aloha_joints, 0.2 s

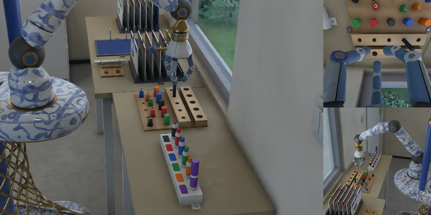R joints -38 33 -16 91 10 58 -64, 511 218 148, -1 0 -100, 13 99 -1, 30, tips 0 -23 146, 19 11 147, -20 12 147. Torso joints 509. Base. Camera 758 -1243 867, -18 85 -49, 98 22 3
[-0.655, 0.584, -0.286, 1.581, 0.183, 1.013, -1.124, 0.21, 0.000, -0.023, 0.146, 0.019, 0.011, 0.147, -0.020, 0.012, 0.147, 0.509, 0.000, 0.000, 0.000]

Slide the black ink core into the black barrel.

[-0.729, 0.625, -0.265, 1.520, 0.179, 1.030, -1.021, 0.21, 0.000, -0.023, 0.147, 0.020, 0.011, 0.146, -0.020, 0.012, 0.147, 0.509, 0.000, 0.000, 0.000]
